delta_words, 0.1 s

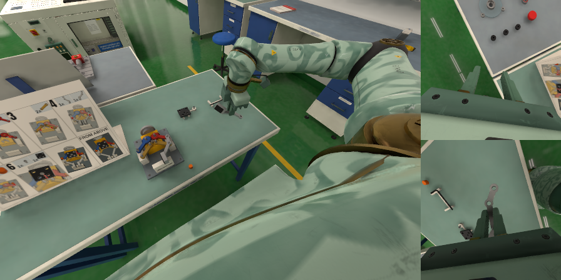R 79 387 395, -3 99 13, 30 14 -94, 11. L -622 297 -196, -45 89 6, 11 -1 99, 44. Base. Camera 528, 0 83 55, 100 0 0

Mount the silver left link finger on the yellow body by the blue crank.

R left 47 down 1 away 3 tipaway 6 ccw 13 tipleft 3 close 11 L right 0 B500500500
